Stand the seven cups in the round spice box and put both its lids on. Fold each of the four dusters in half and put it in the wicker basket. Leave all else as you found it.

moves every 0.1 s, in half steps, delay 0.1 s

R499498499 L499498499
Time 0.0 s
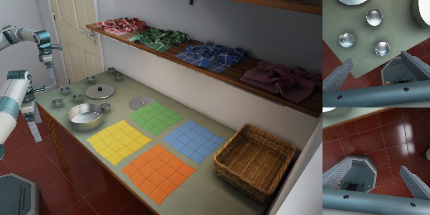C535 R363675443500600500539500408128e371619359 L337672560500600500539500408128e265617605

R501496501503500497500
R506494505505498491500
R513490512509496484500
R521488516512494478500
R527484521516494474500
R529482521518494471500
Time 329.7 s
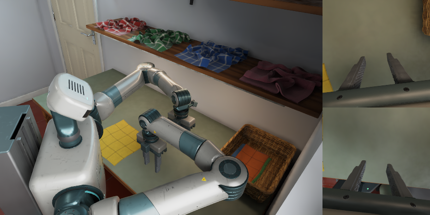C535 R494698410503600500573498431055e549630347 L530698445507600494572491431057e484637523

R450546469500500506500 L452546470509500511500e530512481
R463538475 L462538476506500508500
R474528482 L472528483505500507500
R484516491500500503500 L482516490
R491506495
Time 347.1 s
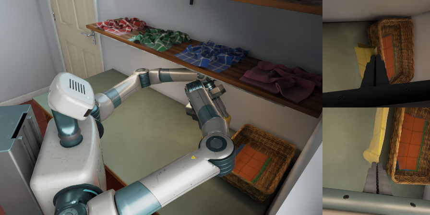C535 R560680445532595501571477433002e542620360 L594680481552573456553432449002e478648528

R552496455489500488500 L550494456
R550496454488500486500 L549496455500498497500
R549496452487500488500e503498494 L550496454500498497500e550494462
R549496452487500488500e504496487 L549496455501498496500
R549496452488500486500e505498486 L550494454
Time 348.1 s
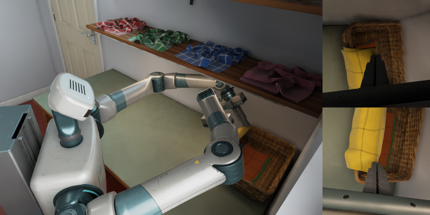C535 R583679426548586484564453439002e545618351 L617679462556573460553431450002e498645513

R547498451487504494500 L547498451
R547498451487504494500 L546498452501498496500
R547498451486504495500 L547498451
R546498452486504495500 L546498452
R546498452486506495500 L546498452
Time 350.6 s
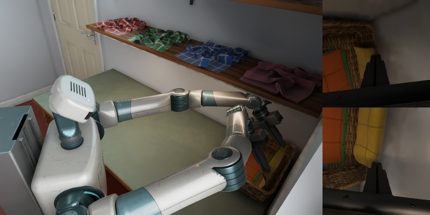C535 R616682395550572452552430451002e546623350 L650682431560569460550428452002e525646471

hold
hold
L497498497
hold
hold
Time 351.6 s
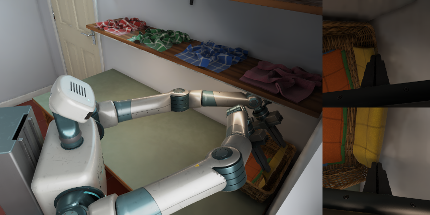C535 R616682395550572452552430451002e546623350 L650682431560569460550428452002e525646470

R493504502501500501500 L493502502499500501500
R490510505 L489508506
R489514506 L488510508500500503500
R488516508501500501500 L483514509502502504500
R486514509503500503500 L483514509
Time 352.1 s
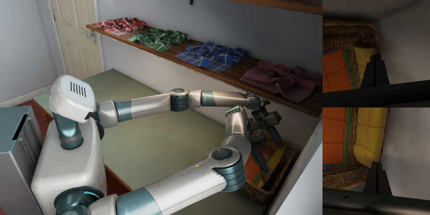C535 R614684396550572453553431450002e546624350 L649684432559570460551429452002e525646472

R483514509 L482514511502502504500
R482514511503500503500 L482514511
R481514512503500503500 L482514511502502504500
R484512512504500504500 L481512512502502504500
R482512514504500504500 L481510512503502506500
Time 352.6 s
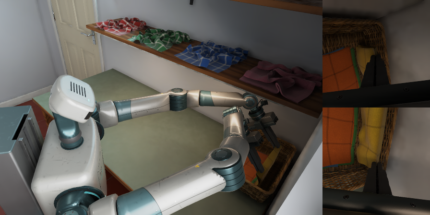C535 R611688399549574454554433449002e546625351 L646688435557572460552431450002e523648475

R484512512504500504500 L479510514
R479510514504500504500 L479510514504500504500
R479510514504500504500 L478510515504500504500
R479508514504500504500 L479508514503502506500
R482510514504500504500 L479508514503502506500
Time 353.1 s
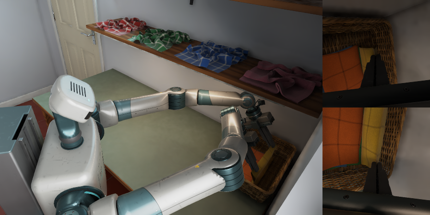C535 R608690402546577456556436447002e546626352 L643690438554574461554434449002e522649479

R482510514504500504500 L479508514503502506500
R481510515506500505500 L481508515505500507500
R479508514506500505500 L481508515505500507500
R479508514506500505500 L479508514505500507500
R479510514506500505500 L479510514506500505500
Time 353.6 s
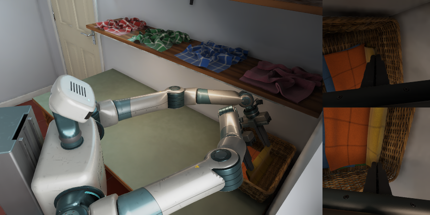C535 R604693406543581460558441445002e546627353 L638693442550578463557438446002e521648481

R481510515505500507500 L479510514506502505500
R481510515503500506500 L479510514507502507500
R481510515504500504500 L478508515506502508500
R479510514504500504500 L479508514505500507500
R481510512506500505500 L479508514505500507500
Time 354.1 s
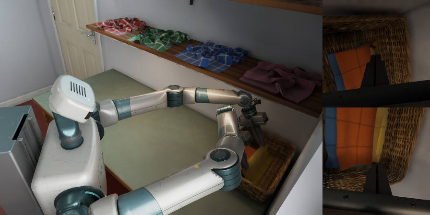C535 R600695409540583462561445443002e546629354 L635695446546582466560443443002e520648483

R481510512506500505500 L479510514506500505500
R482512514506500505500 L479512514506500505500
R482512514506500505500 L481512512505500507500
R482512514506500505500 L482512514505500507500
R482512511504500504500 L482512514505500507500
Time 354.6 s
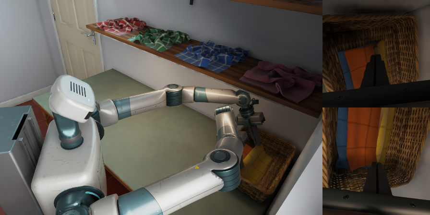C535 R597698412537586465563449441002e546630355 L631698449542585468562447442002e519648485

R482512511504500504500e499510504 L482512514506500505500e501496496
R481514512504500504500e500518508 L481512512506500505500
R482514514506500505500 L481512512506502505500
R482514514505500507500 L481514512505502507500
R484514512506500505500 L484514512505500507500
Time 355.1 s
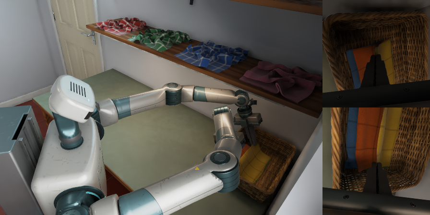C535 R593702416534589469564454439002e546632355 L627701452538588472564453439002e518647487

R484514512504500504500 L484514512505500507500
R482514511504500504500 L482514511506500505500
R485514511504500504500 L483512509506500505500
R488512508504500504500 L486512509504500504500
R490510505 L489508506
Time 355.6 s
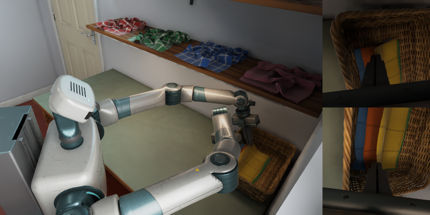C535 R590705419531591471566458438002e546635356 L625705455534590474566457438002e517648488

R492504503 L492506503502500504500
R494502500501500501500
L496498499501500501500
hold
hold
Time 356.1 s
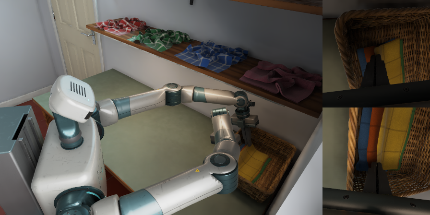C535 R589706420530591473566460437002e547636356 L623706456532591475567460437002e518648487

hold
R499496499500500500510 L499498499500500500510
hold
hold
hold
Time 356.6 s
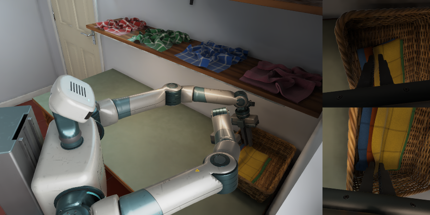C535 R589706420530591473566460437012e547636356 L624706456532591475567460437012e517648488

R497498497500500500514 L497498497500500500514
hold
hold
L497496497
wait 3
R497492500 L494492500
R494486503 L492484503500500497500
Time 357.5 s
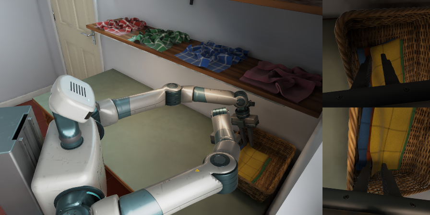C535 R589706420530591472566460437026e547636356 L624706456532591475567460437026e517648488

R489474506500500497500 L489474506
R486468509 L486468509e491484513
R484462512500500497500 L483462509
R485460511500500497500 L483458509500500497500
R485458511500500497500 L483458509498500496500
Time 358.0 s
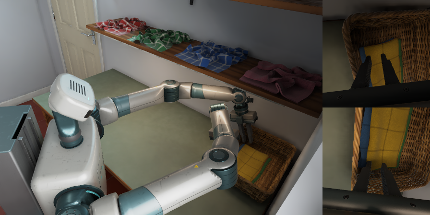C535 R587701422531591472566458437026e546632358 L621701458533591475566459437026e515645491

R486456509500498494500 L485456514497500494500
R488454508500498492500 L486454509491500492500
R489454506501496487503 L488454508489500488503
R490456505499494486500 L490456505486500485500
R492462503499494486500 L492462503488500486500
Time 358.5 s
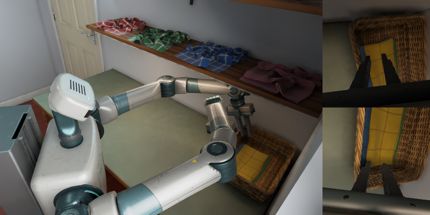C535 R585692424536589472565455438029e544626359 L619692460538588472564453439029e511643498

R493472502499496489500 L493470502490500491500
R497478500500498492500 L496478499493500493500
L497486500496500496500
hold
L497496497
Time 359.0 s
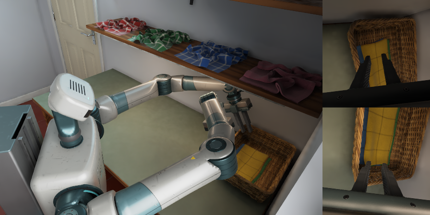C535 R584687425543586473563450440029e543622359 L618687461544583466560444443029e506644504

hold
hold
R489490506506498500500 L489490506497500497500
R478480515508496500505 L478482515494500495505
R463470526516494501500 L465472527490502491500e457504548
R451468534518492500507 L454468534487502488508e449510556
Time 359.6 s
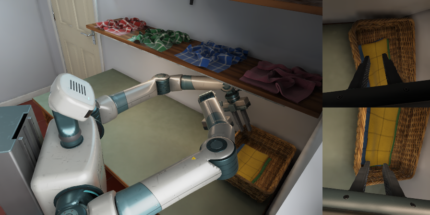C535 R583686426544587475563451440034e543621358 L617686462545582465559443444033e504644506

R439476534520494505500 L442474537488502492500e442510558
R431490532519496509508 L434488535491502498508
R423498525516498512500 L425498526497502503500
R413506516515500516508 L414506517502502507508
R405510506514500518500 L404510505505504510500
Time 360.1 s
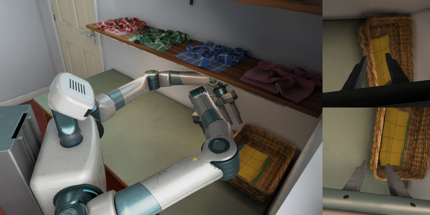C535 R568682434540591490567463436057e543619355 L603682470548577459556436447057e491646519

R402510498512502519508 L401508497506504511508
R403508491511502518500 L402508489506504511500e448494534
R404506486511502518510 L404506484506502511510e452488529
R410504481509500514500 L408502479
R414502476508500510510 L411500476503502506510
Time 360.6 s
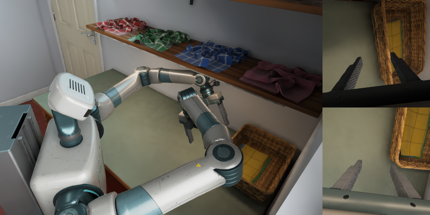C535 R550684434530595497570476433075e545621352 L585684470543582461559442444075e479645528

R415498472507500507500 L415498472
R413498468506500505510 L416498467502502504510
R416498462506500505500 L415498463
R416498459506500505510 L414498460503500503510
R417498458506500505500 L416498456
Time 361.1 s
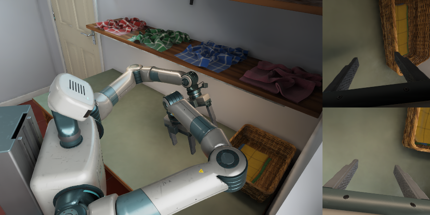C535 R530684427525597503571484432105e547621347 L565684463540583462561445443105e468644533

R416500456505500507509 L417498455503500503509e470488513
R418498456505500507500 L420498455503500506500
R420498455503500508507 L420498455505500507507
R421500453502500507500 L421500453508502510500
R424500453500500508505 L421498453509502511505
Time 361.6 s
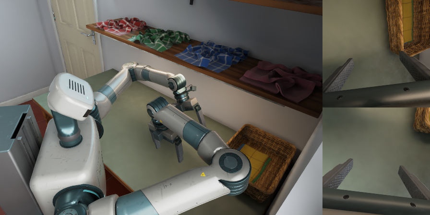C535 R513684418520598507572490431121e547620344 L547684454538586465562448441121e462642536

R430500455 L428498457509502511500
R439498461499500507500 L439498461508500510500
R452498470 L453498468506500508500
R466498478 L468498476505500507500
R481498485 L481498485
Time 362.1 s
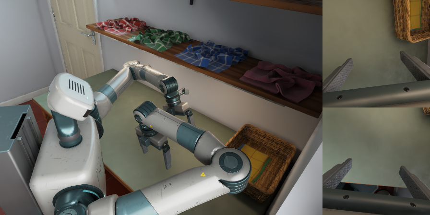C535 R500684410517598507572493431126e547619344 L535684446533589470565455439126e464639535

R490498491
R496498496
hold
hold
hold
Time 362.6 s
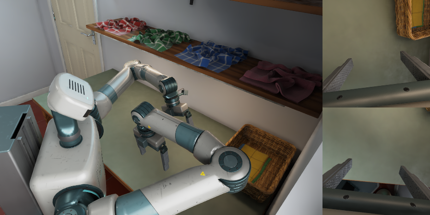C535 R498684409516598507572493431126e547618344 L532684445531590471566457438126e466638534

hold
hold
hold
hold
hold
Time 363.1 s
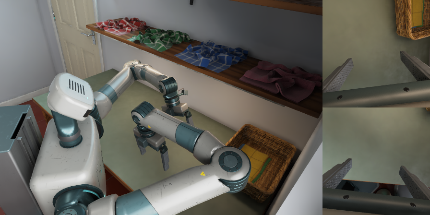C535 R498684409516598507572493431126e547618344 L532684445531590471566457438126e466638534

done
